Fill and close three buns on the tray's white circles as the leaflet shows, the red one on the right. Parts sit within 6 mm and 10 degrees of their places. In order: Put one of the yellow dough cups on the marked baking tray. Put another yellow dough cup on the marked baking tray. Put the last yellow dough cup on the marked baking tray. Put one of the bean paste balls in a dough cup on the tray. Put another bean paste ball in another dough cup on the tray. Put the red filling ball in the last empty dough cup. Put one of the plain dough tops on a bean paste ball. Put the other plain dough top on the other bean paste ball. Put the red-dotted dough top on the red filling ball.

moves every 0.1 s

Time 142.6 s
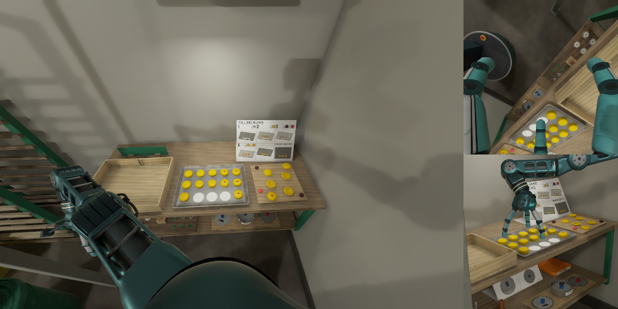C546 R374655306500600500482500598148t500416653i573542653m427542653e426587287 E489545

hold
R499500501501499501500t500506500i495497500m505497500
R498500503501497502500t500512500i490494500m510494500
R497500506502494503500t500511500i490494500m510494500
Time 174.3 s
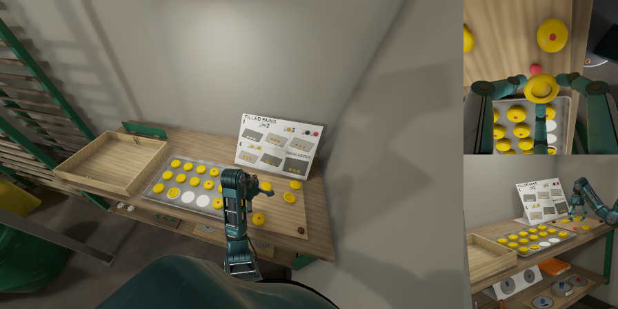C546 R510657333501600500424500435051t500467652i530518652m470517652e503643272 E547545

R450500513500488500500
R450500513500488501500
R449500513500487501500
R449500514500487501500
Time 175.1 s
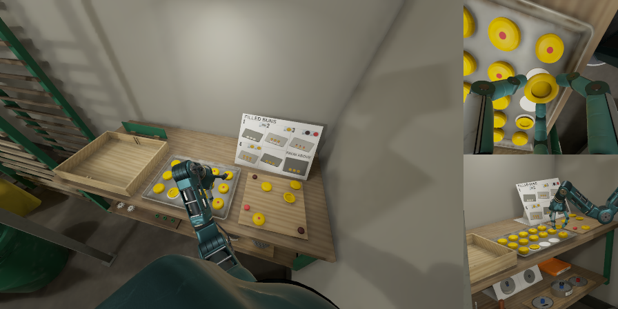C546 R466657345500600499453500412051t500467652i530518652m471517652e484636281 E547545

R450505513501488501500
R454508512501488501500
R459511511500489501500
R470512508500492500500
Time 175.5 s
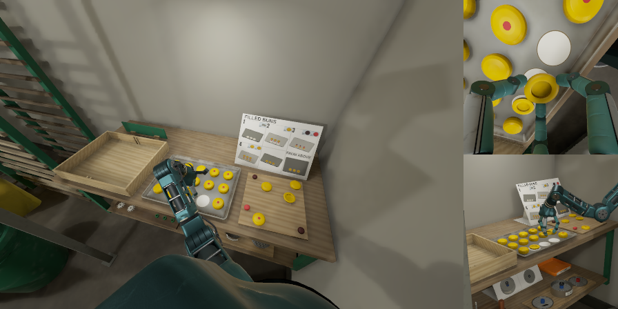C546 R449661350500600499467499405051t500467652i530518652m471517652e476631284 E547545

R480511505501494500500
R490507503501497501500
hold
Ri496497499
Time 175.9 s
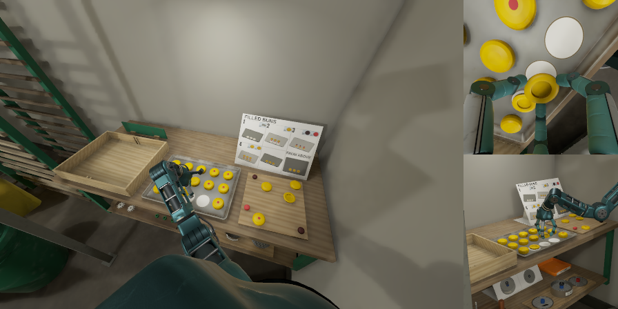C546 R443664352500600500472500404051t500467652i530517652m471517652e473629284 E547545

Ri496497499
Ri496497499
Ri496497499
R500505500i496497499
R500514500i496497499
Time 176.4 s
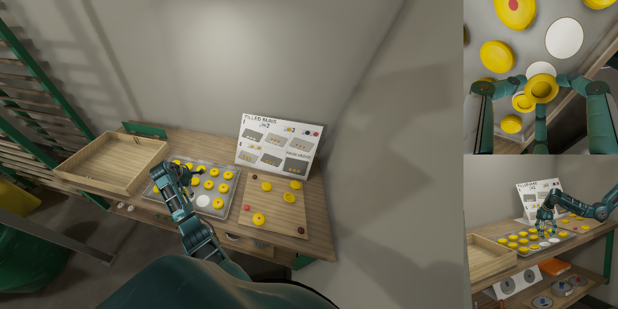C546 R443665352500600500472500404051t500467652i530517652m471517652e474629284 E547545

R499521500t500502500i496497499
R499521500i496497499
R500517500i496497499
R500512500i496497499
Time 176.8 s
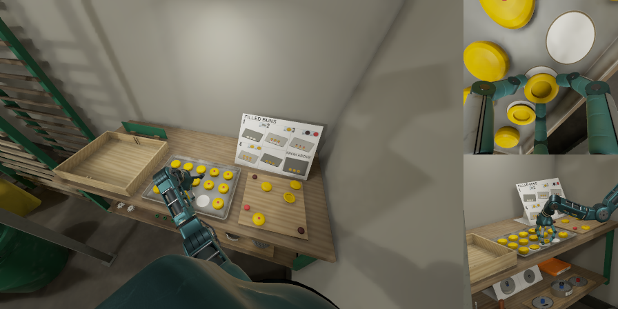C546 R443673352500600500472500404051t500467652i530517652m471517652e475631282 E547545

R500507500i496497499
Ri496497499
Ri496497499
Ri496497499
Ri496497499
Rt500501500i498498500m502499500
Rt500501500i499500500m500500501
Rt500499500i501501500m499501500
Rt500498500i502501500m498501500
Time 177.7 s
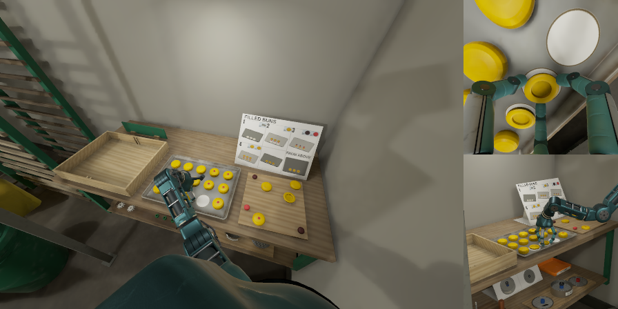C546 R443675352500600500472500404053t500466652i531518652m470517652e475631282 E547545

Rt500497500i502501500m497501500
Rt500497500i503502500m497502500
Rt500490500i509505500m491505500
Ri510506500m490506500
Rt500492500i509505500m490506500
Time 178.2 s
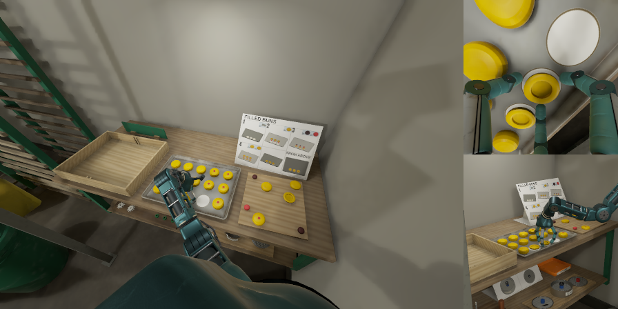C546 R443675352500600500472500404065t500459652i536521652m465520652e475631282 E547545

Rt500498500i507504500
R500497500i505503501m495503501
R500489500i503502501m497502501
R501479500500501500500i497498501m502499501
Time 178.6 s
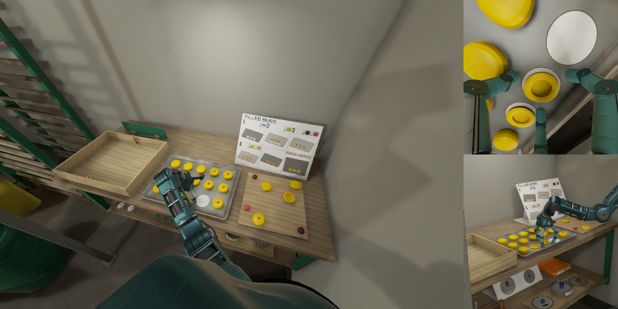C546 R443673352500600500472500404081t500455652i544526652m457525653e475631282 E547545

R503471500500502500500i495497500m504497500
R514468500500505500500i495497500m505497500
R531471500500509500500
R544479499500511500500
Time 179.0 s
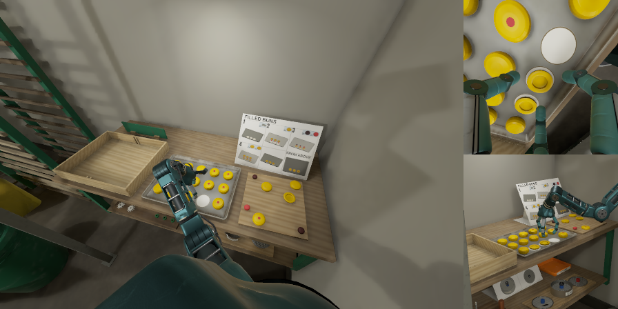C546 R449660351500600500465500406073t500455652i539523653m461523653e476630284 E547545

R551488499500511500500
R553495498499511499500
R553499498499511499500
R553500499500512500500
